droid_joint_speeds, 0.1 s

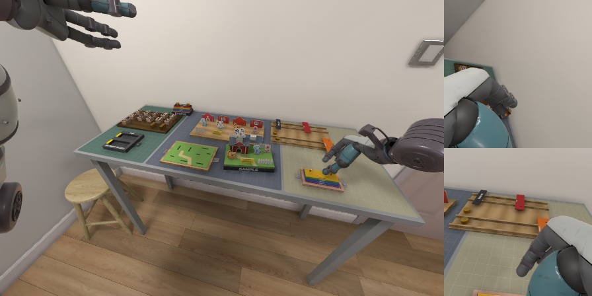R joints 107 75 -76 123 56 -58 83, 709 -294 61, 12 39 -91, 95 -32 -1, 28, tips 21 25 153, 22 92 155, 9 55 93. L joints 87 48 -2 136 48 -104 133, 657 299 446, 76 -62 -21, -54 -77 33, 119, tips 21 14 152, 30 -130 154, 6 -130 154. Torso joints 331. Base. Camera 250 12 454, 78 11 -62, 14 -99 0

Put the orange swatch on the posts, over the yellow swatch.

[-0.03, -0.18, 0.06, -0.14, -0.35, -0.41, 0.67, 0.76, 0.000, 0.000, 0.000, 0.000, 0.000, 0.000, 0.000, 0.000, 0.000, 0.01, 0.00, 0.00, 0.01, 0.00, -0.01, 0.00, 0.00, 0.000, 0.000, 0.000, 0.000, 0.000, 0.000, 0.000, 0.000, 0.000, 0.000, 0.000, 0.000, 0.00]
